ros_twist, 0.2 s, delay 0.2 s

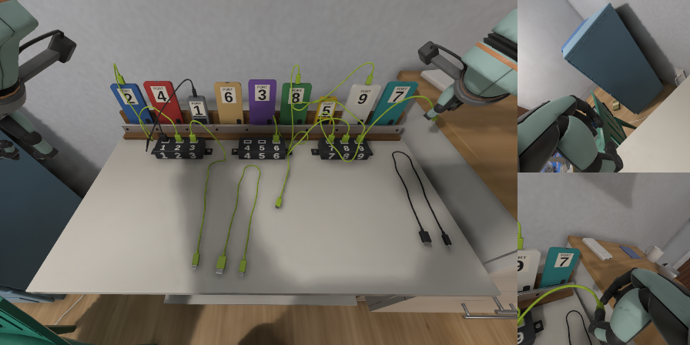R 597 -350 182, 29 7 -95, 51 -86 9, 3, tips 15 28 90, 16 48 91, 6 38 53. L 444 324 213, 0 -1 -100, 0 -100 1, 15, tips 14 -20 90, 14 -59 92, 5 -37 62. Base. Head 0 33. Camera 238 0 436, 64 0 -77, 0 -100 0

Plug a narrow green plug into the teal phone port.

right_twist: {linear: {x: 0.145, y: -0.039, z: 0.056}, angular: {x: 0.03, y: -0.64, z: -0.74}}
right_gripper: {position: 0.000}
right_thumb: {thumb_x: 0.001, thumb_y: 0.016, thumb_z: -0.010}
right_index: {index_x: 0.001, index_y: -0.016, index_z: -0.014}
right_middle: {middle_x: 0.000, middle_y: 0.000, middle_z: 0.000}
left_twist: {linear: {x: -0.001, y: -0.003, z: 0.001}, angular: {x: 0.00, y: 0.00, z: 0.00}}
left_gripper: {position: 0.015}
left_thumb: {thumb_x: 0.000, thumb_y: 0.000, thumb_z: 0.000}
left_index: {index_x: 0.000, index_y: 0.000, index_z: 0.000}
left_middle: {middle_x: 0.000, middle_y: 0.000, middle_z: 0.000}
cmd_vel: {linear: {x: 0.000, y: 0.000}, angular: {z: 0.00}}
head: {pan: 0.00, tilt: 0.00}
